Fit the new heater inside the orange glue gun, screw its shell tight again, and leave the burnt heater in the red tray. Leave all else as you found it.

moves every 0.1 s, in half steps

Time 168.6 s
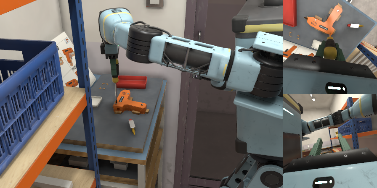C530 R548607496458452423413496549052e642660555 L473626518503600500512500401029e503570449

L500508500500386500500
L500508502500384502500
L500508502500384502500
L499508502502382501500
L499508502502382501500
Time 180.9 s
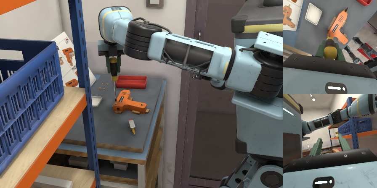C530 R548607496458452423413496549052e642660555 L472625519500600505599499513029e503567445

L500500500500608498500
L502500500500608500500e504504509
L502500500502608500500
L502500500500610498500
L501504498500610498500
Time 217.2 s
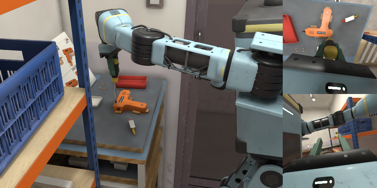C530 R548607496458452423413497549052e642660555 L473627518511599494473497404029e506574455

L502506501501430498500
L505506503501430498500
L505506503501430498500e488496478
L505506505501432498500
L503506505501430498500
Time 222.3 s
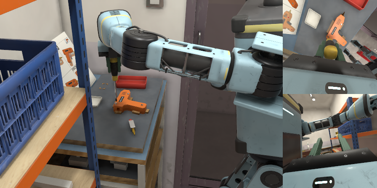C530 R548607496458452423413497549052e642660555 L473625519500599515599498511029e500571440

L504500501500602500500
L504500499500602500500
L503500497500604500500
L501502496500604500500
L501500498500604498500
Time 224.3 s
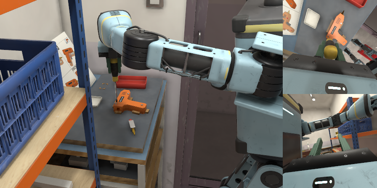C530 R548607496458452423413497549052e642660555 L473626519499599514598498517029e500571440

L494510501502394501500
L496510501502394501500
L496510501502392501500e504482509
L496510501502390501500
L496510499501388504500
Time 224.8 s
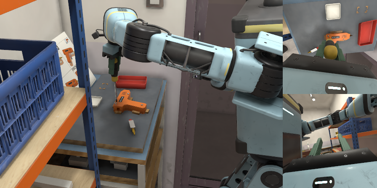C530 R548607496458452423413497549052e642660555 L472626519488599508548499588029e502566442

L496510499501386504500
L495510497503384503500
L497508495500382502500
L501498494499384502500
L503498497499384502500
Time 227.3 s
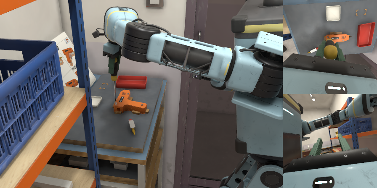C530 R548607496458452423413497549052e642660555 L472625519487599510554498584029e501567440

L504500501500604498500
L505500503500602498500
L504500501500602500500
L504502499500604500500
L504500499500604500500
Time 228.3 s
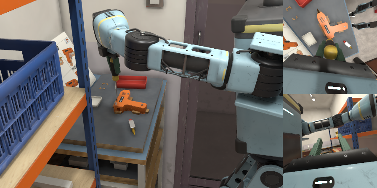C530 R548607496458452423413497549052e642660555 L474625519515599508556499417029e502574446

L501500496500602500500
L499500496500602500500
L500504498498572500500
L500512500498530500500
L500512500500476500500
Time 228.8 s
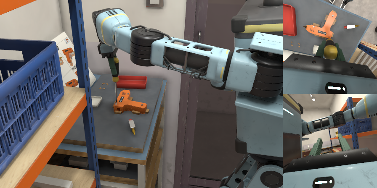C530 R548607496458452423413496549052e642660555 L474626518516599496489498401029e506575455

L500508502500426500500
L499510504500400500500e484498461
L499510504502396500500
L499510504502394501500
L499510506502394501500
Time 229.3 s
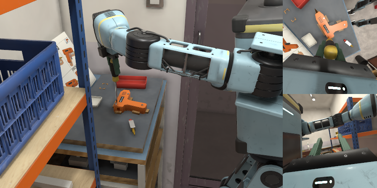C530 R548607496458452423413497549052e642660555 L474626518514599508559498419029e502574445

L497510505502394500500
L495510505502396500500
L495510505502398501500
L495510505502398501500
L495510503502396501500
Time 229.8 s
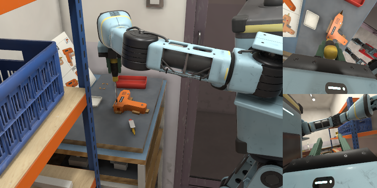C530 R548607496458452423413497549052e642660555 L473626519500599515599498513029e500571439

L494510501502396501500
L494508501503396503500e502482501
L495496497500394502500e507474511
L499496496500394502500
L499500496500390500500
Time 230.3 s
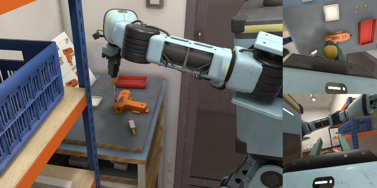C530 R548607496458452423413496549052e642660555 L472627519486599508543499590029e501567441

L497500497500388500500
L499500496500386500500
L501500496500386502500
L501500496500384502500
L501500496500384500500
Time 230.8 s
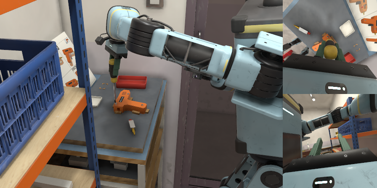C530 R548607496458452423413496549052e642660555 L472627518486599492441498580029e505566450

L503500495500386500500
L505500497498386500500
L505500497498400500500
L503500497500444500500
L501500498500482500500
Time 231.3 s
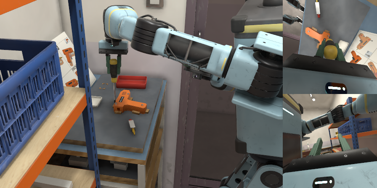C530 R548607497458452423413497549052e642660555 L472626517497599484400498504029e508568457

hold
hold
L502494500498508499500
L500488500498520499500
L500490500500556498500
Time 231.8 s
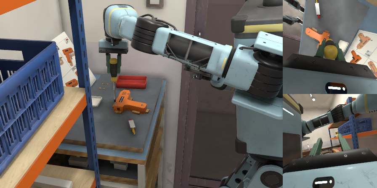C530 R548607496458452423413497549052e642660555 L472625517497599483400498510029e508567457

L496496501500592498500
L496500501500610500500e488484470
L497500505500614500500
L497498505500612500500
L499502504500612498500
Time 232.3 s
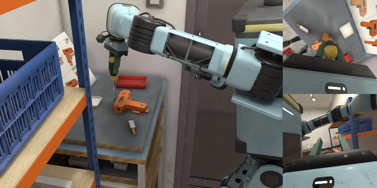C530 R548607496458452423413497549052e642660555 L472625518484599493453499588029e505564449

L501500504500612498500
L501500504500612498500
L503500503500612498500
L503500503500608498500
L503500503502606500500
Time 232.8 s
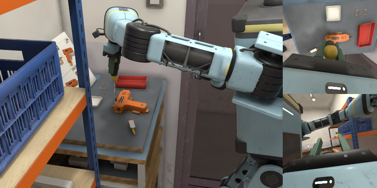C530 R548607496458452423413497549052e642660555 L472625519487599510554499584029e501567440

L503500503502604500500
L504500501500604498500
L504500501498604499500
L504500501500604500500
L504500499500604500500
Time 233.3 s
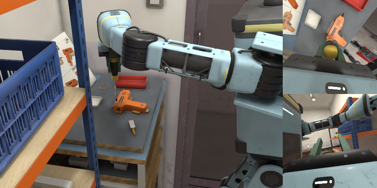C530 R548607496458452423413497549052e642660555 L473625520501599516600498501029e500571439

L505500497500604500500
L504498499500604500500
L503500497500604498500
L503500497500604498500
L501500498500604500500
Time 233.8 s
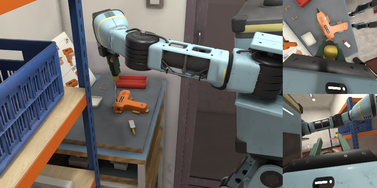C530 R548607496458452423413497549052e642660555 L474625519514599509565498424029e502574447

L501500496500604500500
L499500494500602500500
L499504496500572500500
L500512500
L500512502500474500500
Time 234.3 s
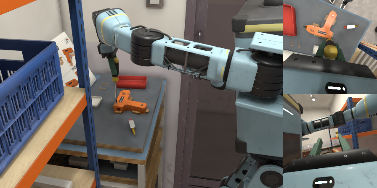C530 R548607496458452423413496549052e642660555 L474626518516599496489498401029e506575455

L500508502500426500500
L499510502502400500500e479498456
L499510504502392500500e480496451
L499510506500392500500
L499510506500394500500
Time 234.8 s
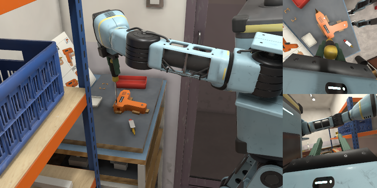C530 R548607496458452423413497549052e642660555 L474626519513599510568498426029e502574446

L497510505502396500500
L497510505502398501500
L497510505502396501500
L495510503502396501500
L495510503502396501500
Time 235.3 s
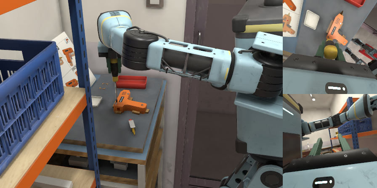C530 R548607496458452423413497549052e642660555 L473626519499599515599499514029e500571439

L494510501502396501500
L494510501502396501500
L494510501503392503500
L496508499503388503500
L496508499503386503500e509486520
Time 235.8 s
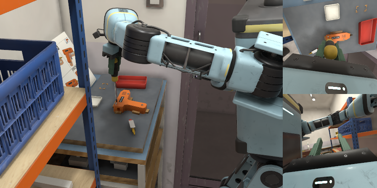C530 R548607496458452423413497549052e642660555 L472626519486599507542499591029e502567442

L496508499503384503500e511486528
L497508497502384501500
L499498494500384502500
L503498495500384502500
L503500497500384500500
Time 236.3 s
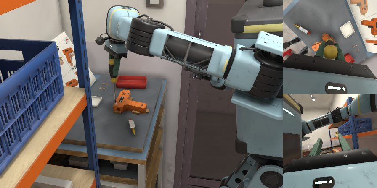C530 R548607496458452423413496549052e642660555 L472627518486599491438498578029e505565451

L503500497500384500500
L503500497500384500500
L503500497500396500500
L503502497498438500500
L502502500498480500500
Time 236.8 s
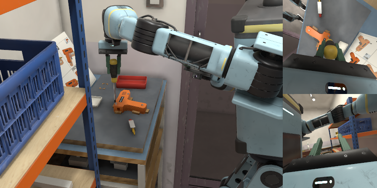C530 R548607496458452423413496549052e642660555 L472626517499599484400498497029e508568458

hold
hold
L500494502498506499500
L499488504498520499500
L497490505498556500500
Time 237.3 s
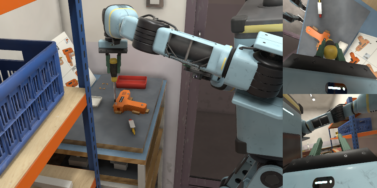C530 R548607496458452423413497549052e642660555 L472625518498598482400499502029e509568459

L497498503500592500500
L496500501500608498500
L495500503500612498500
L497498505500612500500
L499498504500612500500
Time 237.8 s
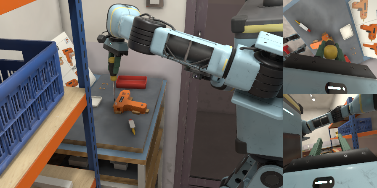C530 R548607496458452423413497549052e642660555 L471625519484598491447499585029e505565451

L499498504500612498500
L501498504500612498500e487498462
L501496504501610498500
L503496503500608498500
L503498503500606500500
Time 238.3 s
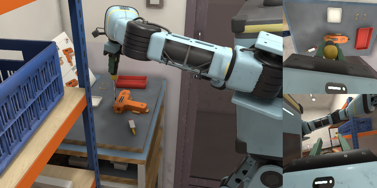C530 R548607496458452423413496549052e642660555 L472624520485598509547499588029e501566441

L503496503500604500500
L505496503500602498500
L507496502500602498500
L504496501500602500500
L504496499500604500500
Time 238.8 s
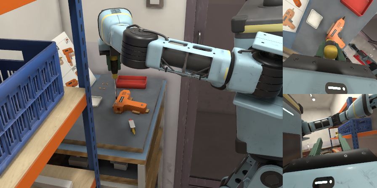C530 R548607496458452423413497549052e642660555 L473623520499598518599499511029e500570439

L504496499500604498500
L504498499500602498500
L503498497500602500500
L503496497500604500500
L503496495500602500500
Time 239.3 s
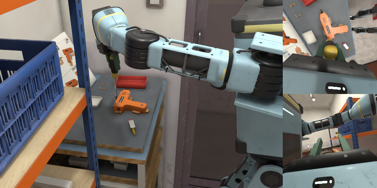C530 R548607496458452423413497549052e642660555 L474622520515598510565498424029e502573447

L501498496500604500500
L499498496500604500500
L499500496500604500500
L499500496500604500500
L499500496500608498500
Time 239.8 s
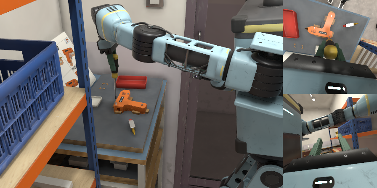C530 R548607496458452423413497549052e642660555 L474622519517598496482499402029e508573459

L497498495500610500500
L497498497500582500500
L498500499500538500500
hold
hold
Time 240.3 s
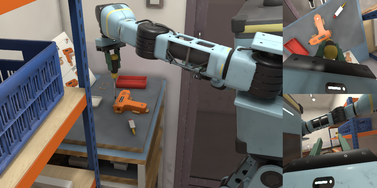C530 R548607496458452423413497549052e642660555 L473622518510598486424499435029e510572462

hold
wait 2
L501510498500500498500
L502520493
L503520495
L501512498
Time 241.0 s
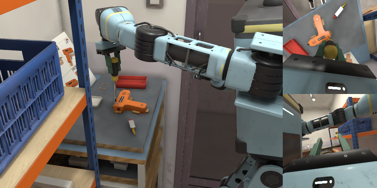C530 R548607496458452423413497549052e642660555 L473625517511598485424499435029e509574460

L500510500
L500510500500498500500
L500506502500488500500
L502506501500476500500
L502506501500462500500
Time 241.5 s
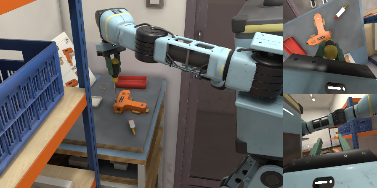C530 R548607496458452423413497549052e642660555 L474626517512598486430498428029e509575460

L502506501501450498500
L502506501501440498500
L503506503500434498500
L505506505500430498500
L505504503502430500500
